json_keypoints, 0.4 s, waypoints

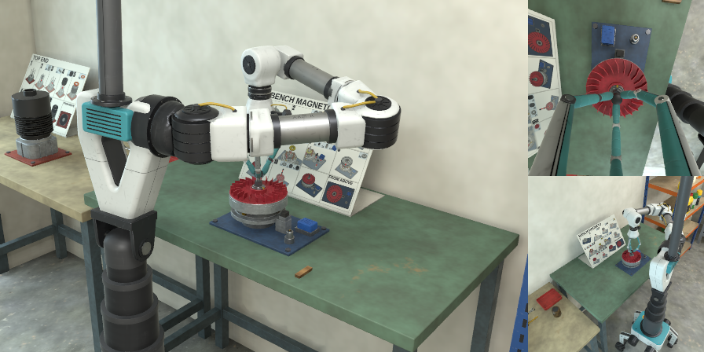R 345 -171 155, 0 0 -100, -84 53 0, 16, tips 0 -13 199, 13 8 199, -13 8 199. Base. Camera -994 -1008 791, 79 48 -38, 53 -85 1
{"arm": {"points": [345.2, -170.9, 274.9, 360.5, -180.4, 154.9, 330.1, -161.2, 154.9], "thumb": [0.0, -12.7, 198.5], "index": [13.5, 8.3, 199.0], "middle": [-12.5, 7.7, 198.9]}, "base": [0.0, 0.0, 0.000]}

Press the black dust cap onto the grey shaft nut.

{"arm": {"points": [345.2, -170.3, 268.7, 354.3, -176.0, 148.7, 336.3, -164.5, 148.7], "thumb": [0.0, 1.2, 193.8], "index": [-6.9, -3.7, 190.5], "middle": [8.4, -2.5, 189.9]}, "base": [0.1, 0.1, 0.000]}
